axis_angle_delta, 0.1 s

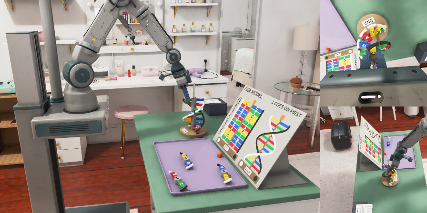R 564 46 931, 31 -4 -95, 17 99 1, 13. Base. Camera 259 -1268 1319, 12 95 -30, 99 -13 -2

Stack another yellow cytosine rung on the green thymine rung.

position: 0.0 0.0 0.0; rotation: -0.87 0.50 0.00 0.5; gripper: 2.6
base: 0.0 0.0 0.0
